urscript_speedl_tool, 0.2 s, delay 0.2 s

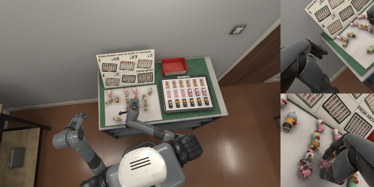R -64 1178 342, -1 100 0, 8 0 100, 11, tips 16 27 123, 25 65 125, 6 44 73, -13 40 65. L -360 982 162, 1 100 0, -6 0 -100, 96, tips 17 13 122, 29 -106 123, 6 -107 125, -18 -107 121. Base. Camera 2093, -1 93 36, 100 1 0

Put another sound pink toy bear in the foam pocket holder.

speedl(in_tool([-0.136, 0.041, -0.178, 0.00, 0.01, -0.30]), a=5) # right
rq_move(255) # right
set_thumb([0.000, 0.000, 0.000]) # right
set_index([0.000, 0.000, 0.000]) # right
set_middle([0.000, 0.000, -0.009]) # right
set_ring([0.000, 0.000, -0.009]) # right
speedl(in_tool([0.000, 0.000, 0.000, 0.00, 0.00, 0.00]), a=5) # left
rq_move(0) # left
set_thumb([0.000, 0.000, 0.000]) # left
set_index([0.000, 0.000, 0.000]) # left
set_middle([0.000, 0.000, 0.000]) # left
set_ring([0.000, 0.000, 0.000]) # left
set_base([0.000, 0.000, 0.00])
